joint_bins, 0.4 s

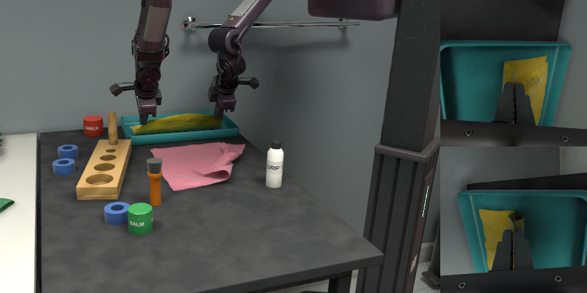R joints 75 -3 -128 73 -68 -33 123, 488 -65 58, 43 -33 -84, -67 51 -54, 2. L joints 74 26 -122 65 -16 -2 6, 630 123 57, 43 -33 -84, 67 -51 54, 1. Torso joints 875. Base. Camera -348 1125 487, 53 -77 -35, -82 -58 2

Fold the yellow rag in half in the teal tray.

107 126 139 115 132 120 116 10 122 130 120 128 131 128 128 7 129 128 128 128
